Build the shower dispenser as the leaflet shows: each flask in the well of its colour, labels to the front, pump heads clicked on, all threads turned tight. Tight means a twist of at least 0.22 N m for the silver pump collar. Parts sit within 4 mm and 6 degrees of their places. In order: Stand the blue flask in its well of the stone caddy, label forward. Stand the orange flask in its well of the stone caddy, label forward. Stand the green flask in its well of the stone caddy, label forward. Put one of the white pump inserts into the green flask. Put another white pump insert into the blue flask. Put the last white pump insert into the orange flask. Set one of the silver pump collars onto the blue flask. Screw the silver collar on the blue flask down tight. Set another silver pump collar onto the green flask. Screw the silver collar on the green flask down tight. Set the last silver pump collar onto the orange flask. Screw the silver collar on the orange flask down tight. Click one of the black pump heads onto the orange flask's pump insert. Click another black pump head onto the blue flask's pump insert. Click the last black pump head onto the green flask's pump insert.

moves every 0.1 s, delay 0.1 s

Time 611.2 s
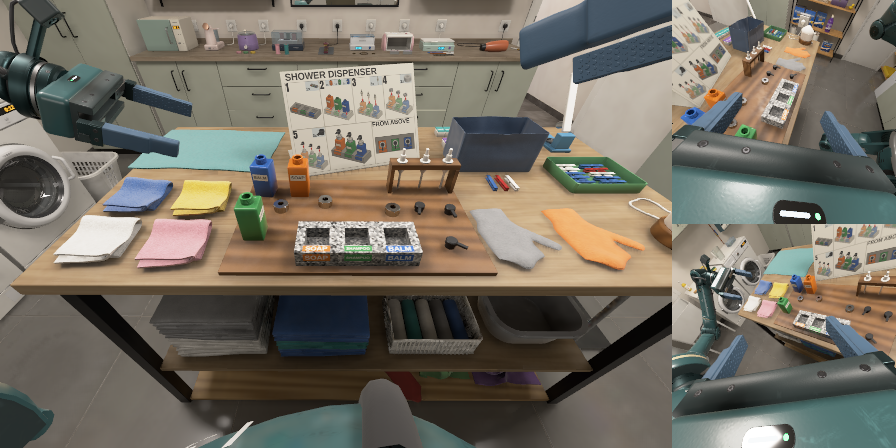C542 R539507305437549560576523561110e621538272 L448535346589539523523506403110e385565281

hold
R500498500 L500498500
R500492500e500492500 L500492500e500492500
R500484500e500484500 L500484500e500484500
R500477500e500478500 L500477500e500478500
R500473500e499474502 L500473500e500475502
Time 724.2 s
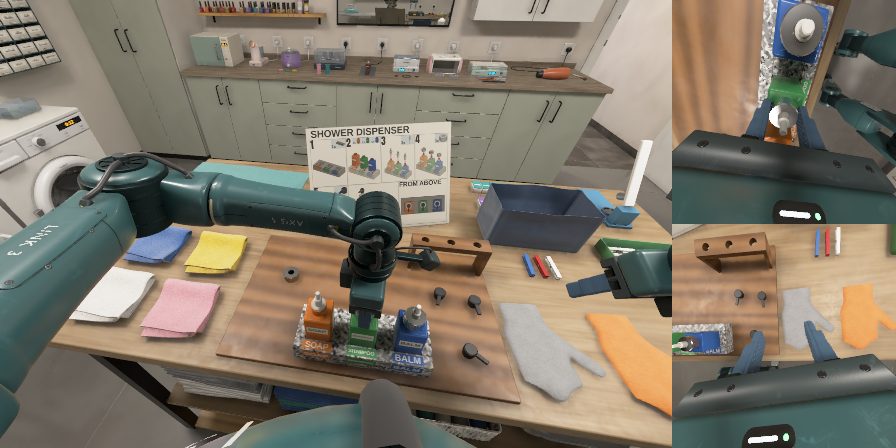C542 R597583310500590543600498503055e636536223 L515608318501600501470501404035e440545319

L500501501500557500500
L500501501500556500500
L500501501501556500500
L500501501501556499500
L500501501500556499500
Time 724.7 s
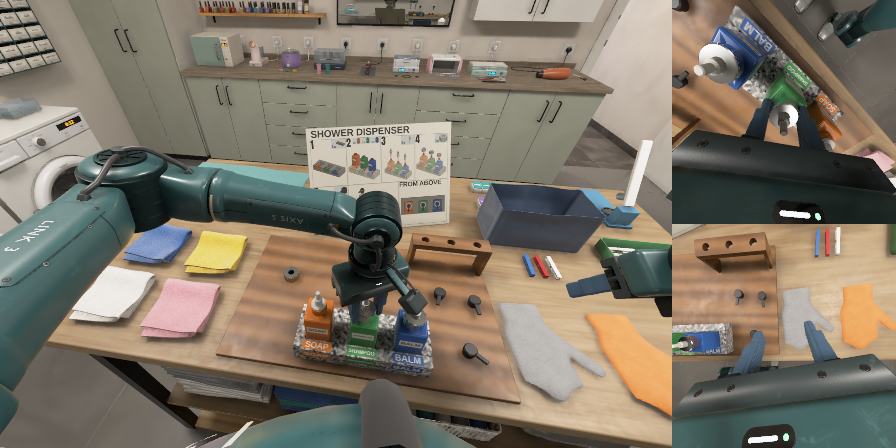C542 R597583310500590543600498503055e637536223 L515609318501600500403501475035e440543319

L500501501500556500500
L500501500501554500500
L500501500501544500500
L500501501500531499500
L500501501500522499500
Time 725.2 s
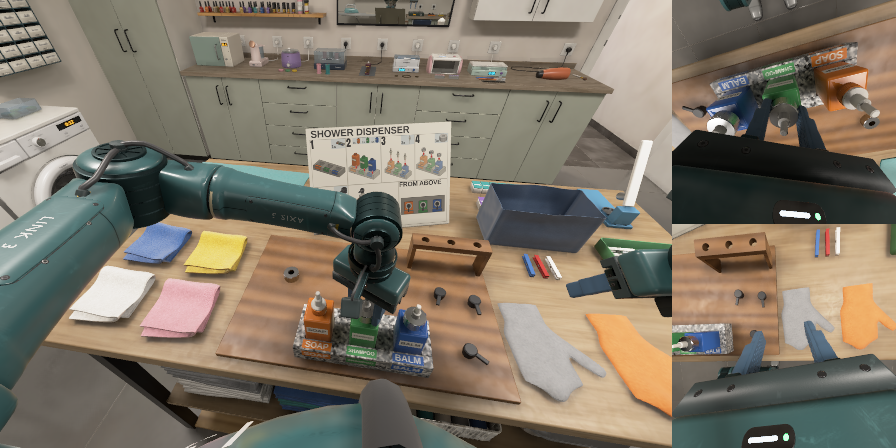C542 R597583310500590543600498503055e637536223 L515609318500600501423500563035e440542319

L500501501500516500500
L500501501500510500500
hold
hold
L500500500500500500500
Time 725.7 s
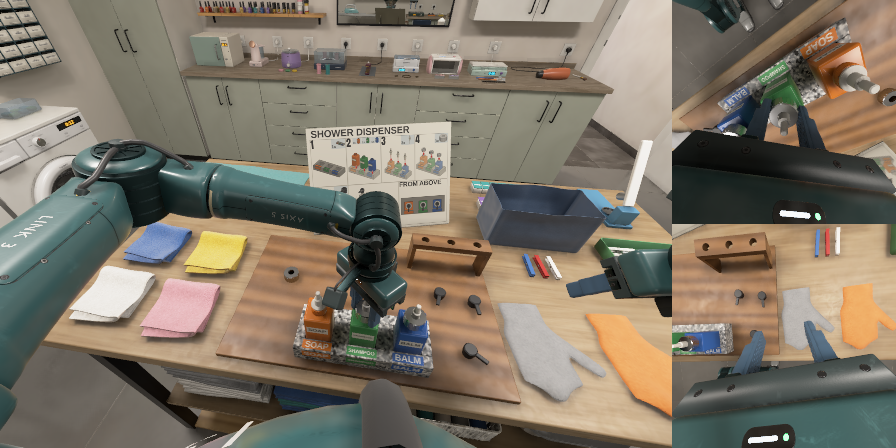C542 R597583310500590543600498503055e637536223 L515609318501600500439500579035e440541319

hold
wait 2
L500500501500500500519
L500500501500501500500
L500500500500502500500
hold
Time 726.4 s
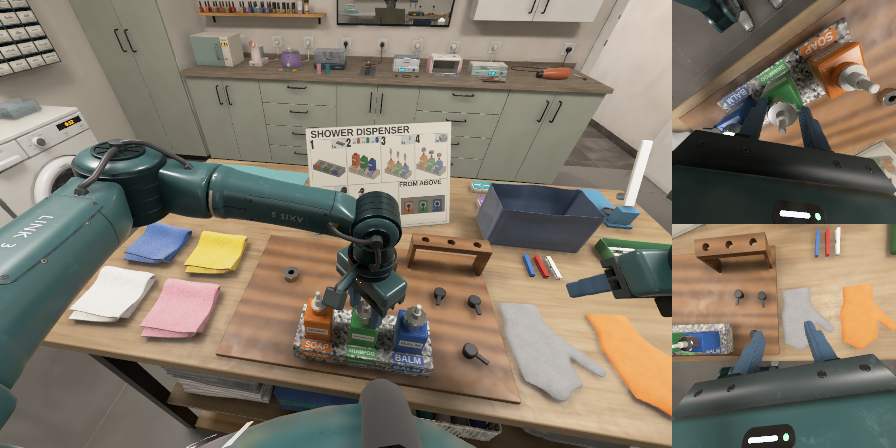C542 R597583310500590543600498503055e637536223 L515609318501600501439500580049e440541319

hold
hold
L501499500
L501489500
L500476500
L496466504500492500500
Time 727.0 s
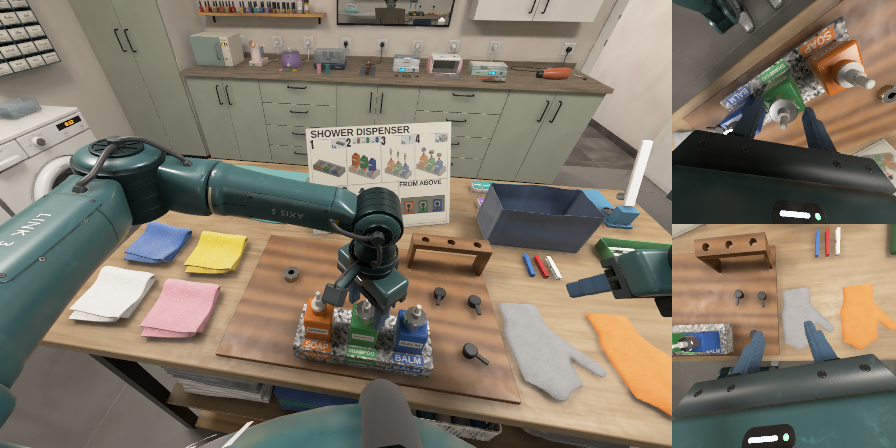C542 R597583310500590543600498503055e637536223 L515606318501600500441500580054e440541319

L492462508500482500500
L483474518500468501500
L474492527500455501500
L469508532500447501500
L469517532500446501500
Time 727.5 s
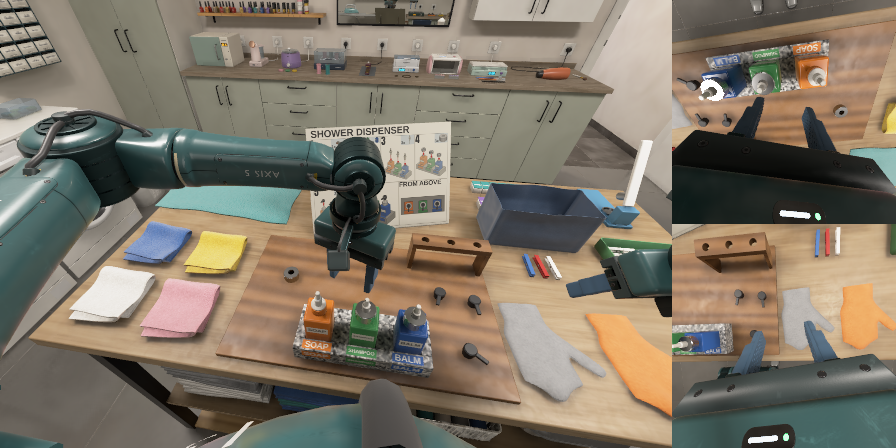C542 R597583310500590543600498503055e636536223 L507594326500600501408500539054e433534319

L470522531500446501500
L471524530500446501500
L471525530500446501500
L472526529500446501500e486510495
L472527528501446501500e490511496
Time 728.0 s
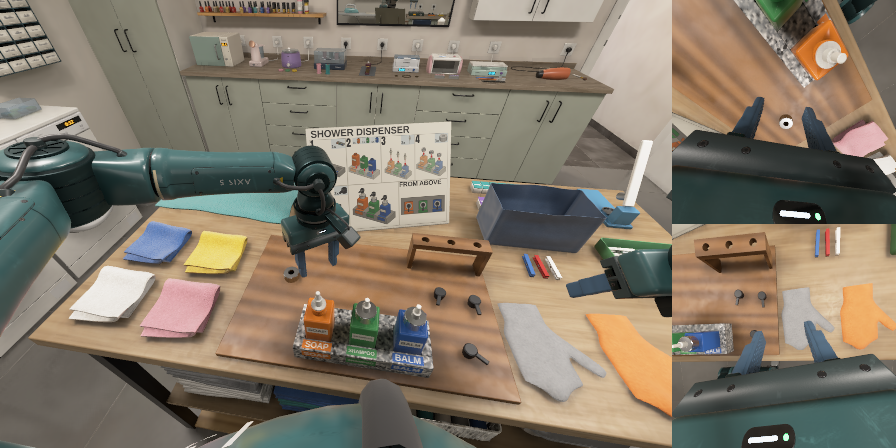C542 R597583310500590543600498503055e637536223 L490607344499600500422499437054e422540316

L473528528501446501500e492513496
L474529527500446501500e494514496
L475529526500446501500e497514497
L478527522500456501500
L483523517500469500500
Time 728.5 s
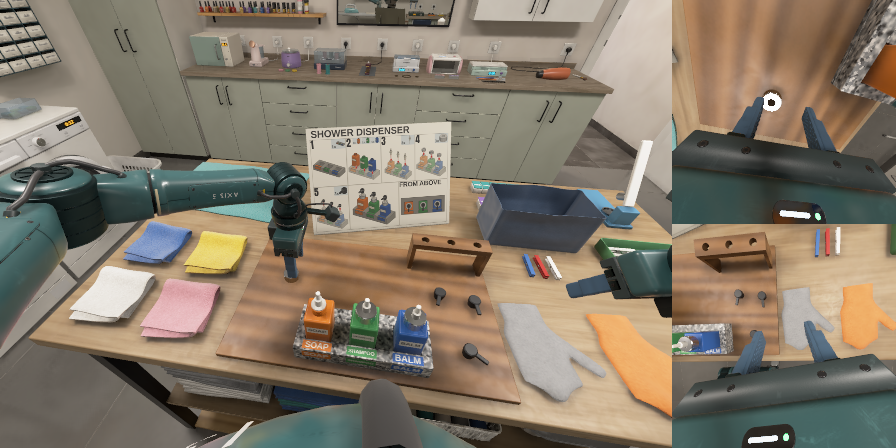C542 R597583310500590543600498503055e637536223 L477621357499600498499498400054e419546314

L491515510501483500500
L497506504
hold
hold
hold
hold
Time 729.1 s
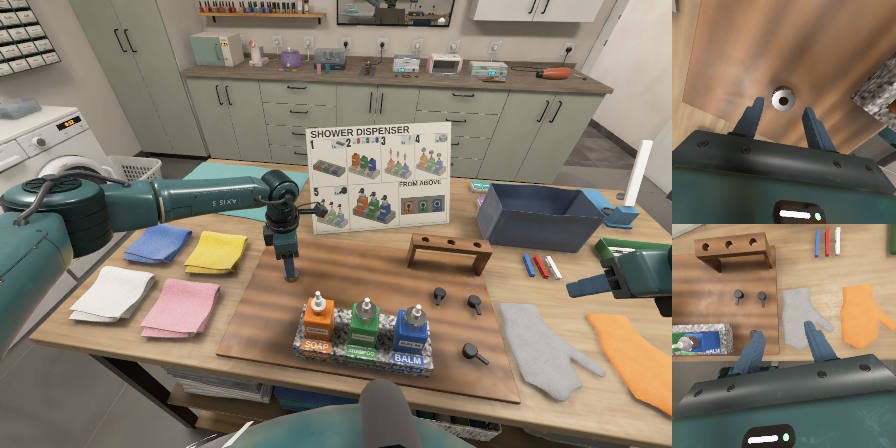C542 R597583310500590543600498503055e637536223 L474626360499600499520499402054e419550314

hold
L500511500501499499500
L499522500502498499500
L499526499
L500520500
L501511500
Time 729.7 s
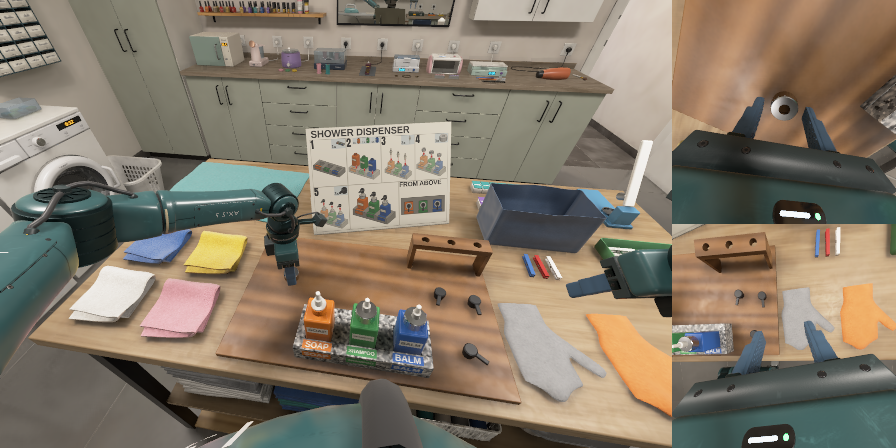C542 R597583310500590543600498503055e637536223 L474634360500600501521501402054e420553313

hold
L500500500
hold
L500500500500500500460
L500500500500500500460
L500500500500500500460
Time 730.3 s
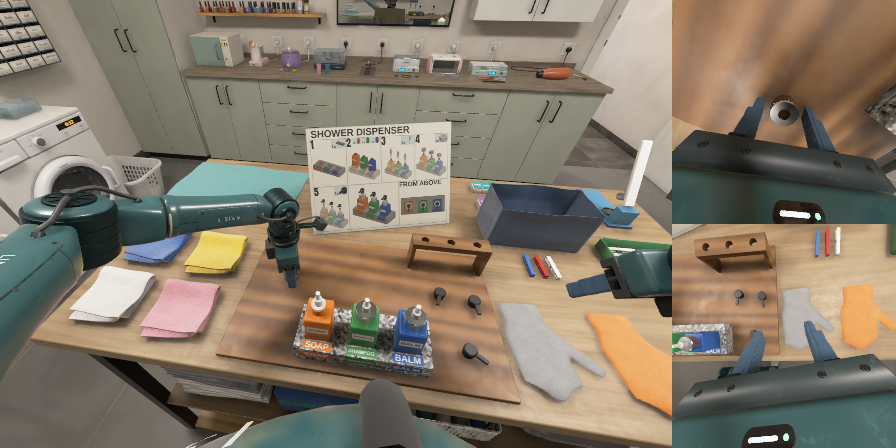C542 R597583310500590543600498503055e637536223 L474636360500600501521501402048e421555313

L500500500500500500460
L500500500500500500463
hold
L500498499500499500500
L501490498500496500500
L503479495500491500500
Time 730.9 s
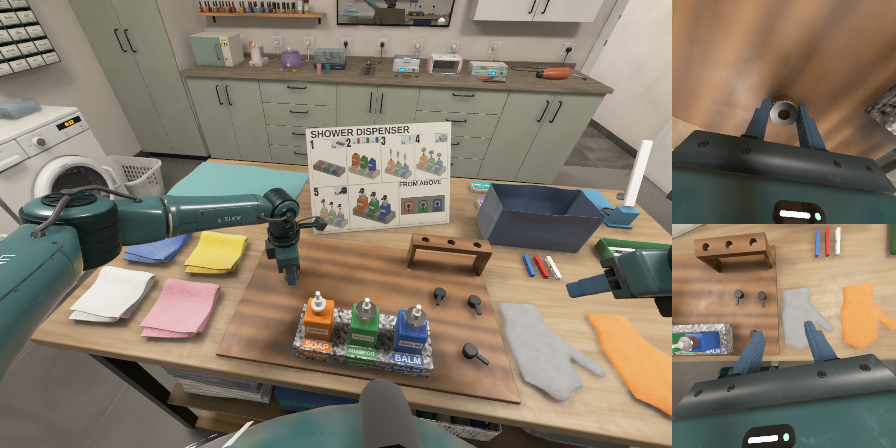C542 R597583310500590543600498503055e637536223 L474635360500600501522501403036e420554313

L507470488500476500500
L510465480499460500500
L512464476499452500500
L512465474499451501500
L513466473499451501500e495485500
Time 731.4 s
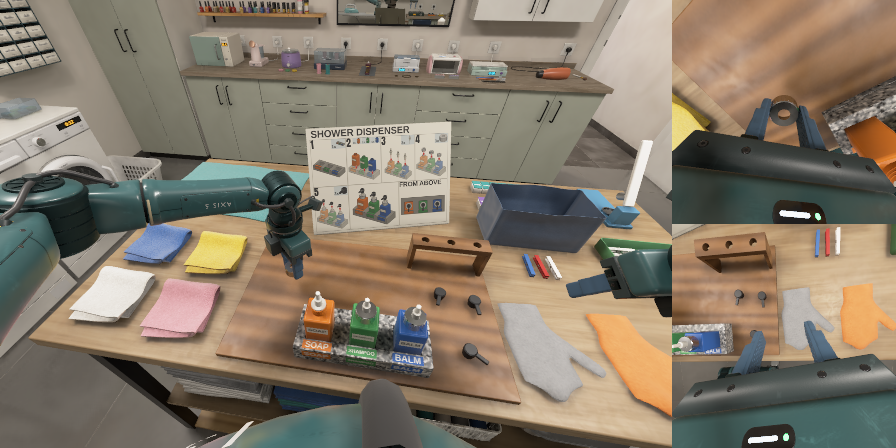C542 R597583310500590543600498503055e637536223 L477620353501600501567500425036e416548312

L514467473499450501500e497483501
L514468472499450501500e499488501
L515469471499450501500e500490501
L515469470500450501500e503490502
L516472469500451501500e505489503
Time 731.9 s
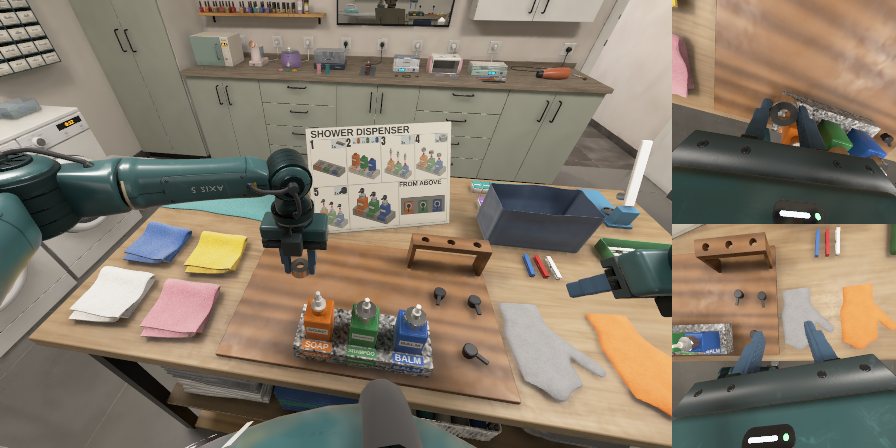C542 R597583310500590543600498503055e637536223 L485603338500600501600500505036e414541313

L516475468500451501500e508490504
L516481468499454501500e511492505
L512494475499466500500e508498503
L508506485499480500500
L504508493500491500500
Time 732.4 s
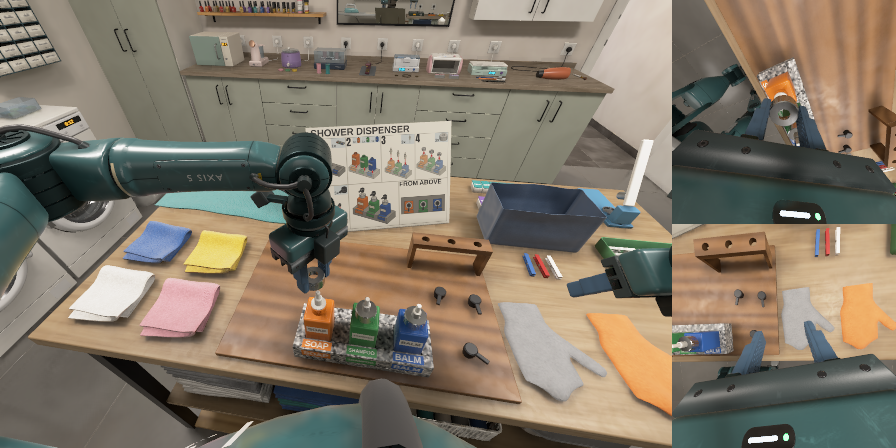C542 R597583310500590543600498503055e636536223 L493592323499600500566500575036e418537315

L501505498500497500500
hold
hold
hold
hold
hold
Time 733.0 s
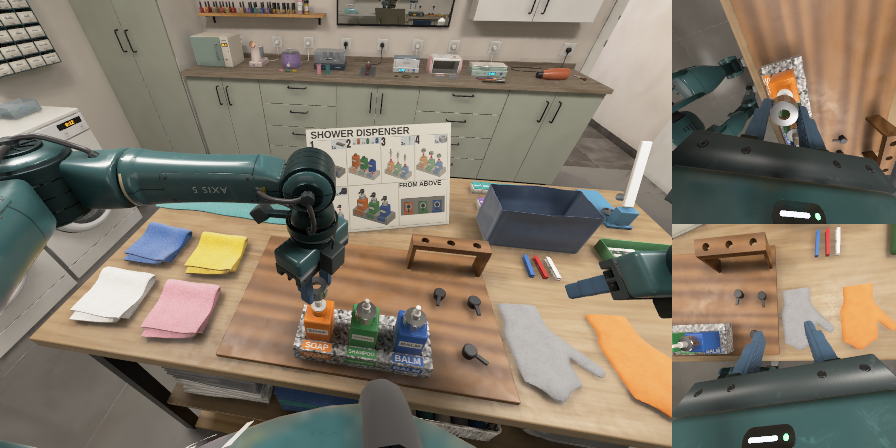C542 R597584310500590543600498503055e637536223 L494595321500600500560500580036e419539315

L501507500
L502515500501500499500
L501520500
L500520500
L500516500
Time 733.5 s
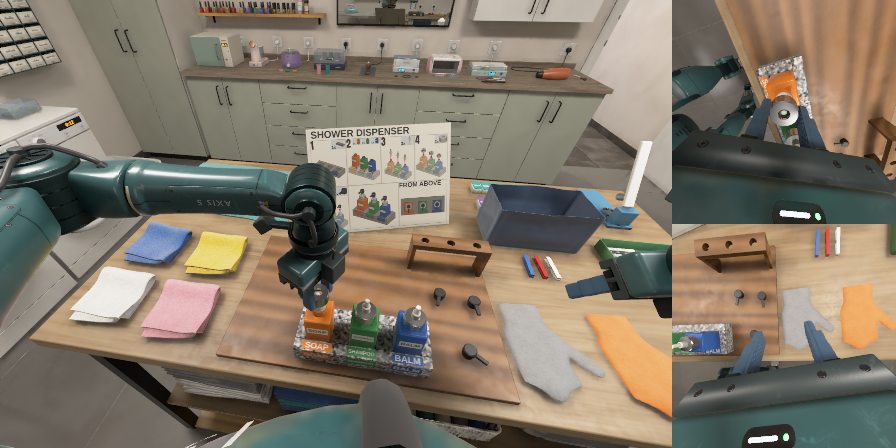C542 R597584310500590543600498503055e637536223 L494601321500600501560499580036e419541315

L500512500
L500509500
L500508500
L500505500
hold
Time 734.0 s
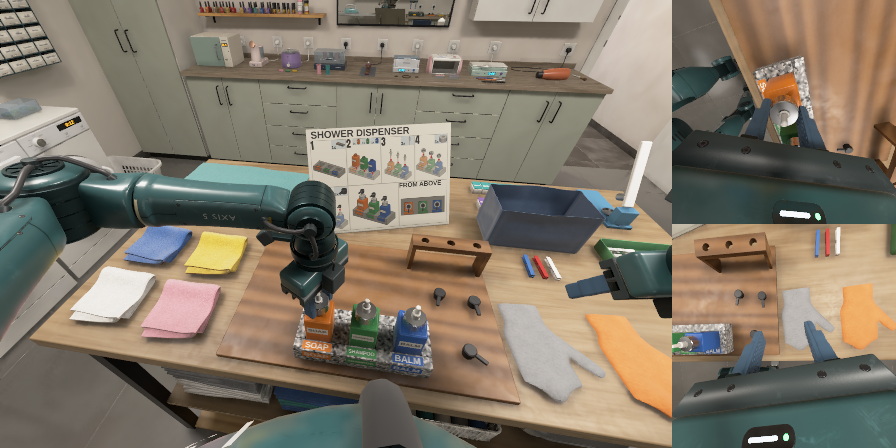C542 R597584310500590543600498503055e637536223 L494606321500600501560499580036e419545314

hold
L500500501
hold
hold
hold
L500502499500525500500
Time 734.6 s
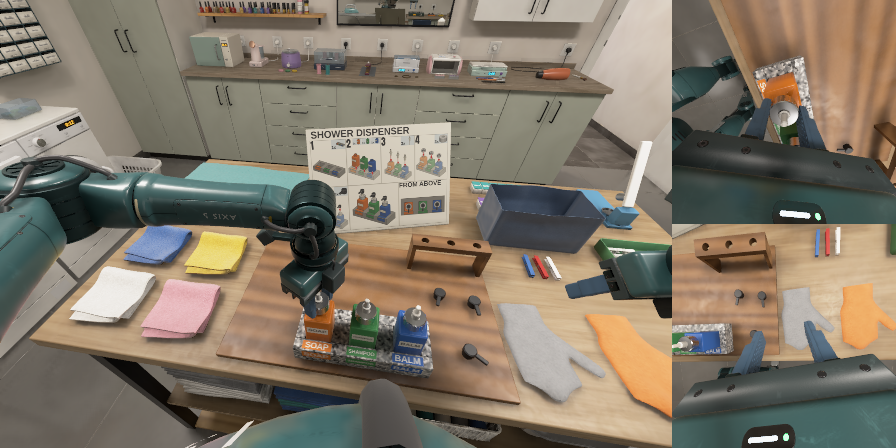C542 R597584310500590543600498503055e637536223 L494606321500600501560499580036e419545314

L500503499500550500500
L500503499500561500500
L500503500500562500500
L500503500500563500500e501494501
L500503500500563500500
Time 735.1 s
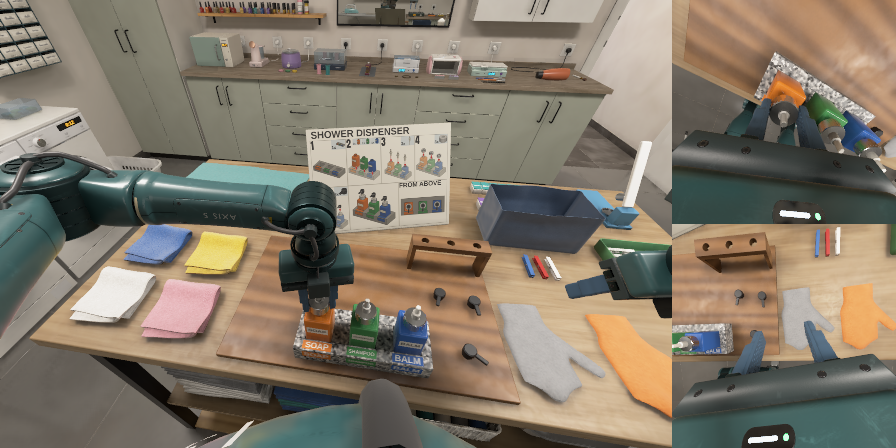C542 R597584310500590543600498503055e637536223 L494607321500600501600500504036e420544315

L500503500500563500500
L500503500500563500500
L500503500500563500500e502494501
L500503500500563500500
L500503500500563500500
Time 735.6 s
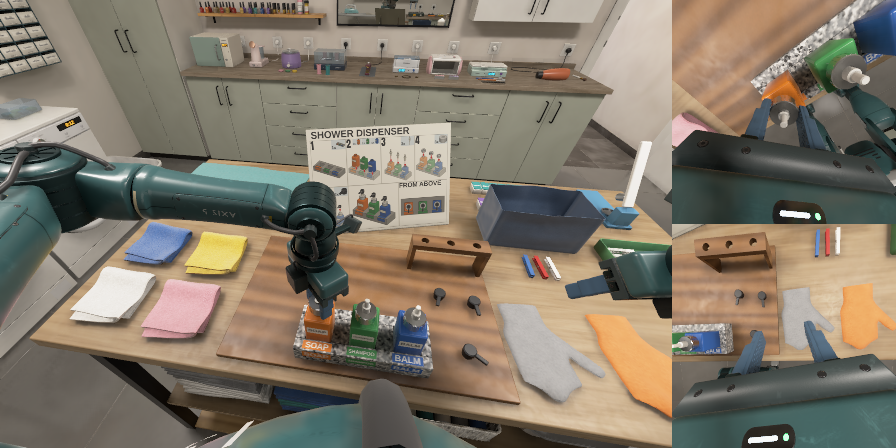C542 R597584310500590543600498503055e637536223 L494607321500600501547501411036e420541315

L500503500500563500500
L500503500500563500500
L500503500500562500500
L500503500500562500500e502494501
L500503500500563500500
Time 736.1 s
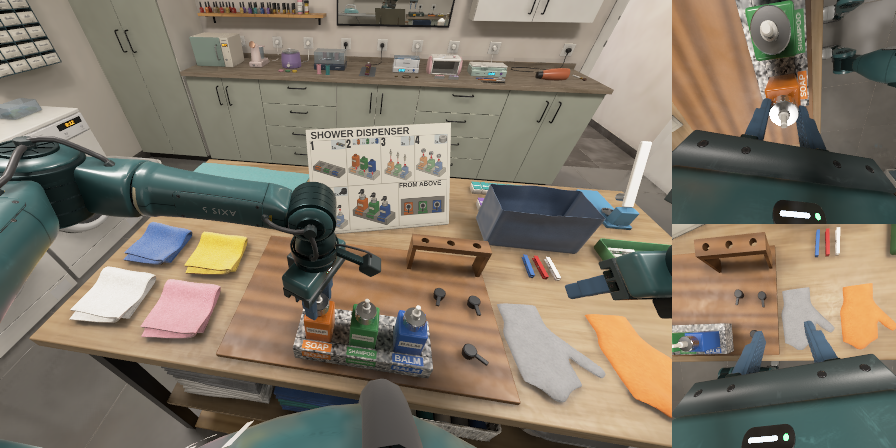C542 R597584310500590543600498503055e637536223 L494607321500600501441501419036e420539315

L500503500500563499500
L500503500500563499500
L500503500500563499500
L501503499500563500500e501495501
L501503499500563500500
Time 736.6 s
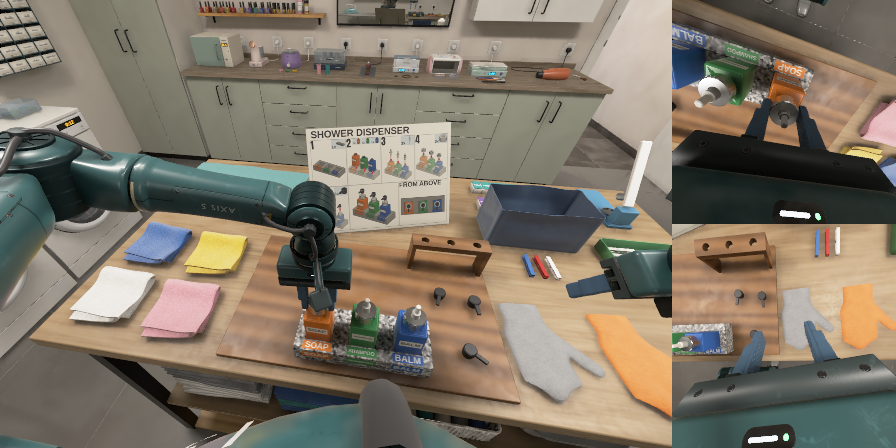C542 R597583310500590543600498503055e637536223 L494607321500600501402500518036e420537315

L500503499500559499500
L500503500500538499500
L500503500500516499500
hold
hold
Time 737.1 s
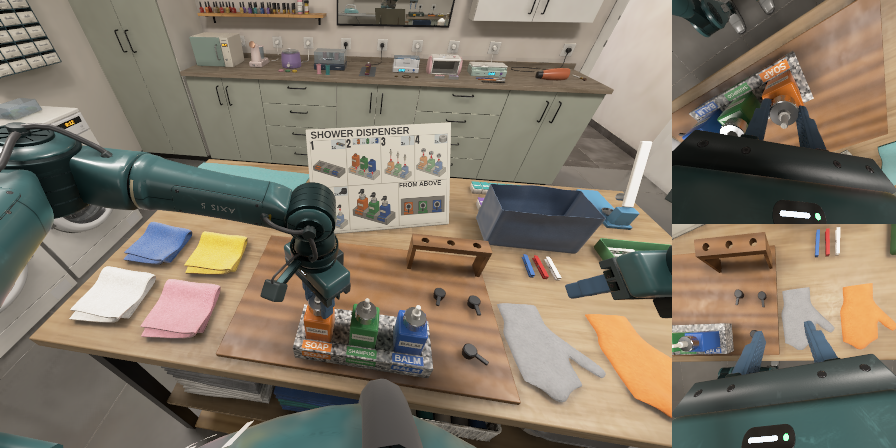C542 R597584310500590543600498503055e637536224 L494607321500600502435499576036e421535316

L500500500500500500500
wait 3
L500501500500499500510
L500502500499494500500
L500503499499474500500
L500501500500454500500
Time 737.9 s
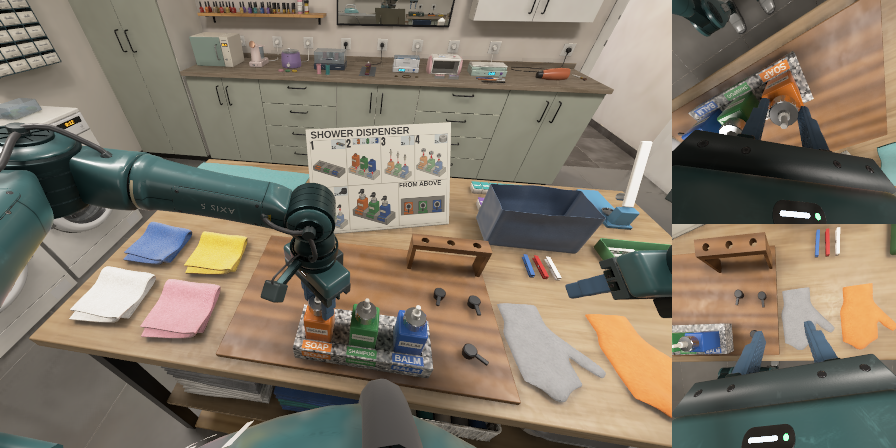C542 R597584310500590543600498503055e637536223 L494607321500600502432499574045e421536315

L500500500500443500500
L500500500500441499500
L500500500500441499500
L500500500500441500500e500502500
L500500500500440500500
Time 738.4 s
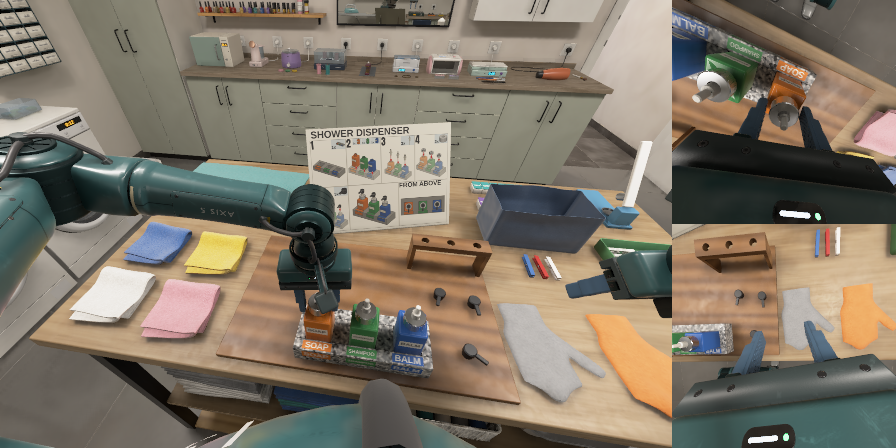C542 R597584310500590543600498503055e637536223 L494608321501600502401501488046e420538315

L500500500500440500500
L500500500500441499500
L500500500500441499500e500501500
Re500500500 L500500500500441500500
L500500500500440500500
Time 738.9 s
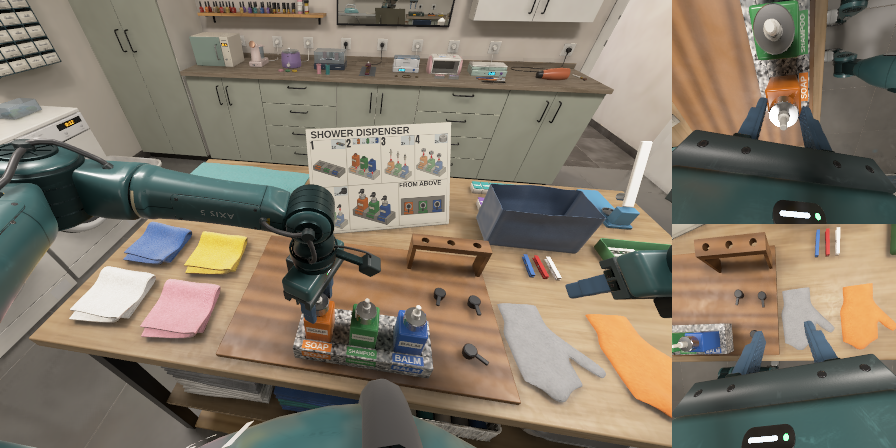C542 R597583310500590543600498503055e637536223 L494607321501600502464503407046e420539315

L500500500500440499500
L500501500500441499500
L500500501500441500500
L500500500500441500500
L500500500500440500500
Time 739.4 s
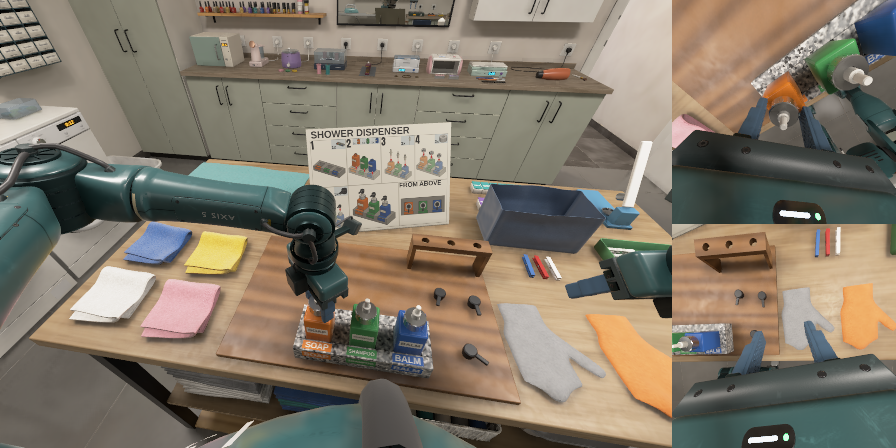C542 R597584310500590543600498503055e637536223 L494608321500600503565502424046e420541315

L500500500500440499500
L500500500500441500500
L500500500500441500500
L500500500500441499500
L500500500500444499500
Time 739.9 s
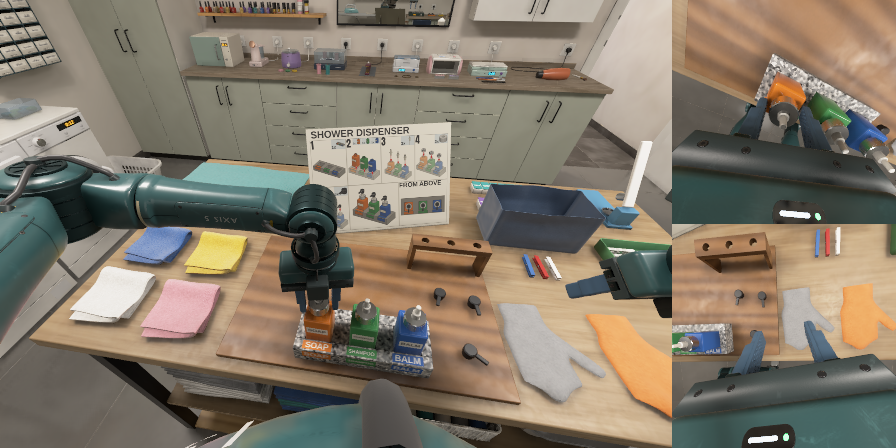C542 R597584310500590543600498503055e637536223 L494608321499600502595500531046e419546314

L500500500500464500500
hold
L500500500500498500500
hold
hold
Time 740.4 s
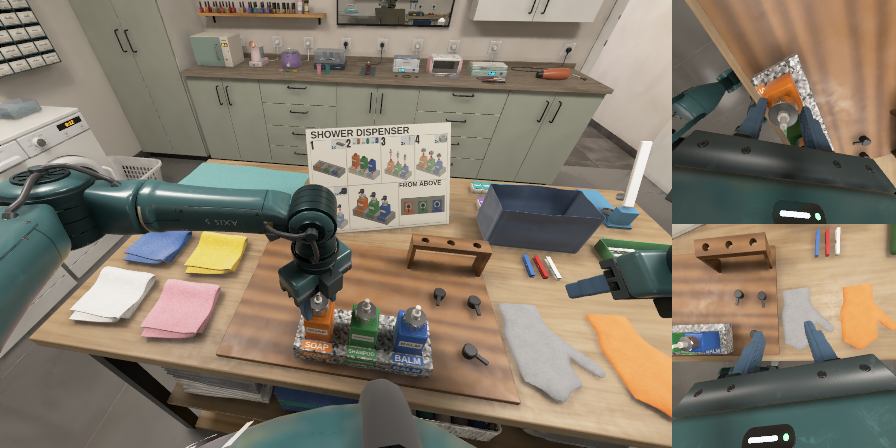C542 R597584310500590543600498503055e637536223 L494608321500600502574499568046e419547314

L500500500500500500480
hold
hold
hold
L500500500500505500500
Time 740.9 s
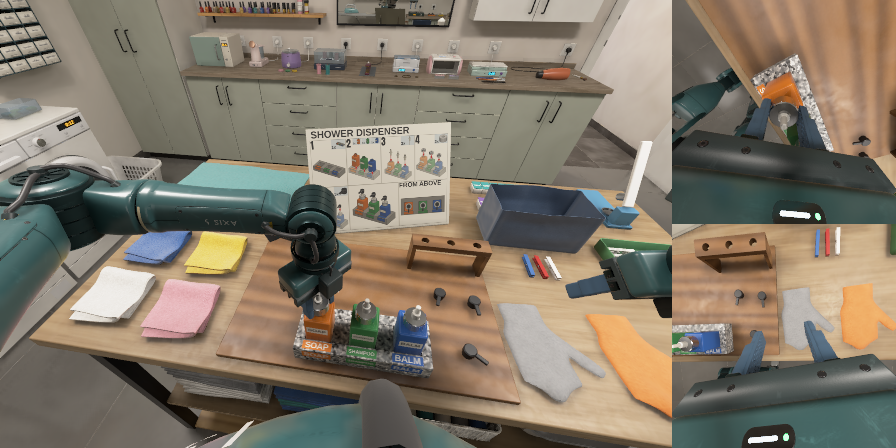C542 R597584310500590543600498503055e637536223 L494608321500600502574499568036e419547314

L500500500500525500500e501494501
L500500500499547501500
L500500500499559501500
L500500500500562501500
L499500500500563501500
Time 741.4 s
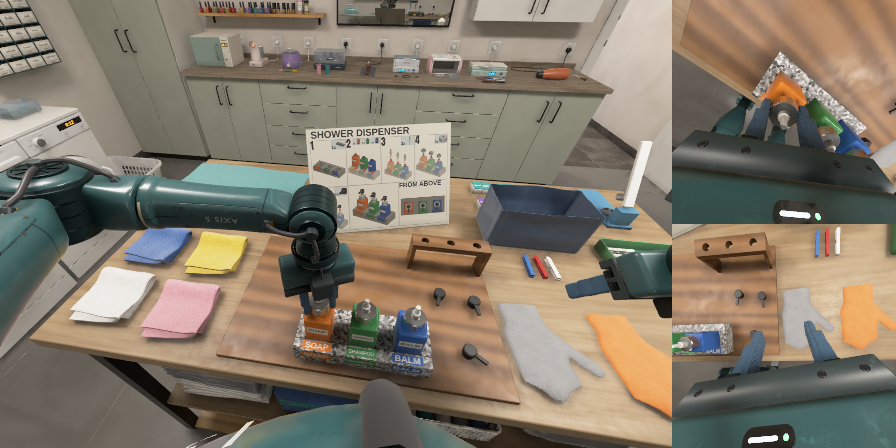C542 R597584310500590543600498503055e637536223 L494608321500600502598500518036e420545314

L499500500500562501500e500493501
L499500500500562501500
L499500500500562501500
L499500500500562501500e501493501
L499501500500562501500
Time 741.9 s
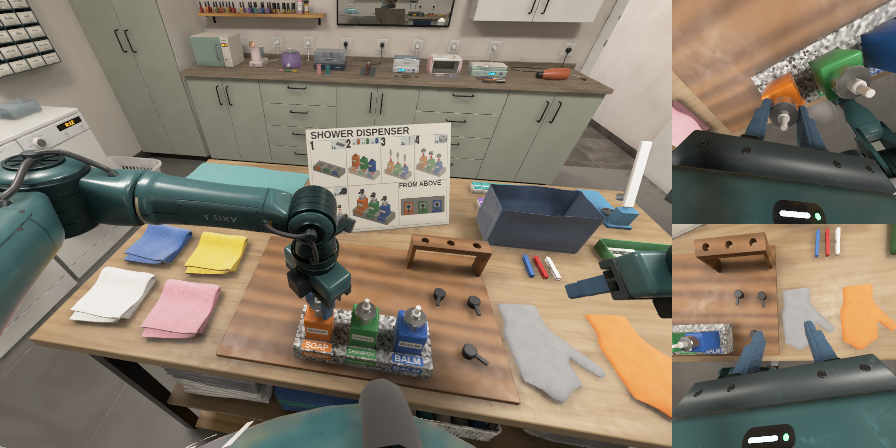C542 R597584310500590543600498503055e637536223 L494608321500600502559502419036e420543315

L500500500500562501500
L500500500500563501500
L500500501500563501500
L500501501500562501500e501494501
L500500501500562501500
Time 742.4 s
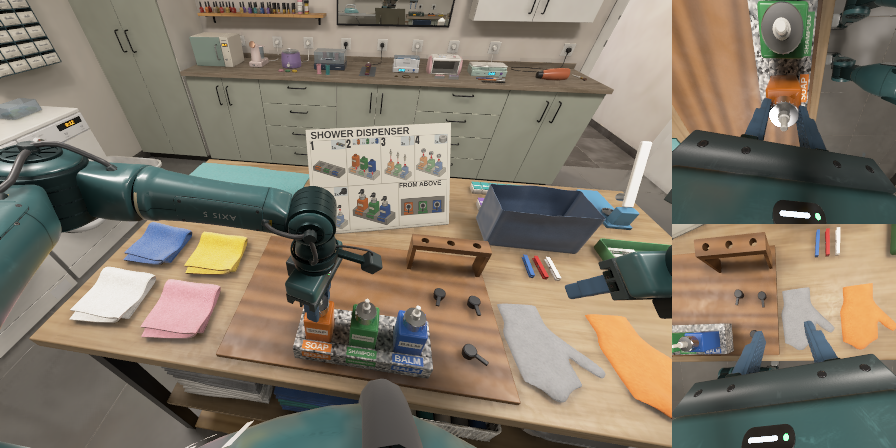C542 R597584310500590543600498503055e637536223 L494608321500600502452502412036e420540315

L500500500500562500500
L500500500500562500500e500495500
L500500500500562500500
L500500500500562501500
L500500500500562501500
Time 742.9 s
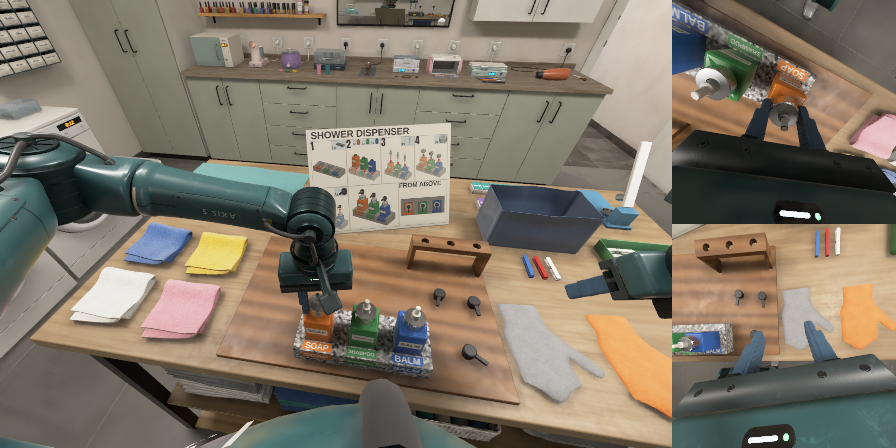C542 R597584310500590543600498503055e637536223 L494609321500600502400500505036e420538315

L500500500500562500500e502494501
L500500500500559500500
L500500500500538500500
hold
L500500500500502500500
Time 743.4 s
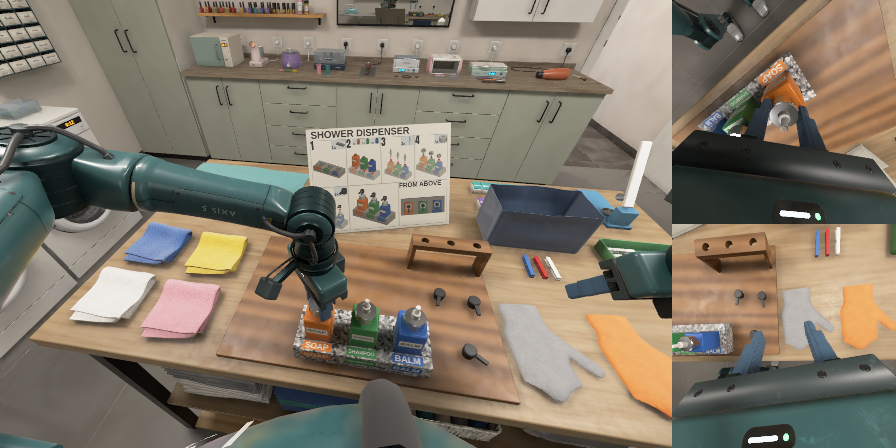C542 R597584310500590543600498503055e637536223 L494608321500600502450499587036e421536316

hold
L500500500500500500510
L500500500500499500500
L500500500500494500500
L500500500500474500500
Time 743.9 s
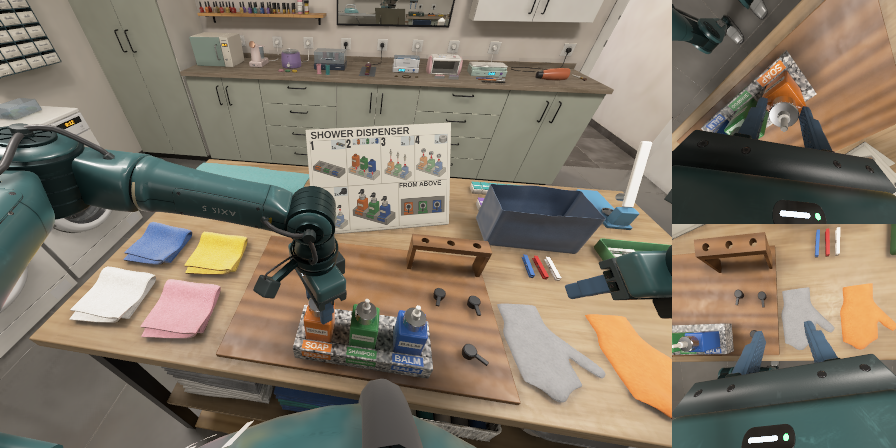C542 R597584310500590543600498503055e637536223 L494608321500600502449499586046e421536316

L500500500500452500500
L500500500500441500500
L500500500500439500500
L500500500500438500500e499501500
L500500500500438500500
